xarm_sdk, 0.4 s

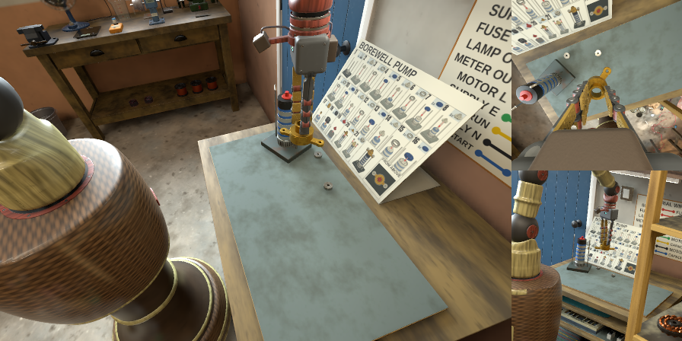R 544 -244 239, 1 -1 -100, -58 -82 0, 29. Base. Camera 218 -561 555, 36 59 -72, 81 -58 -8
arm.set_servo_cartesian([544.4, -243.5, 239.5, 179.9, -0.5, -35.2])
arm.set_gripper_position(190)
base.move(0.0, 0.0, 0.0)

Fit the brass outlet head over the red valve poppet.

arm.set_servo_cartesian([594.3, -156.6, 274.8, 180.4, 0.0, -44.0])
arm.set_gripper_position(122)
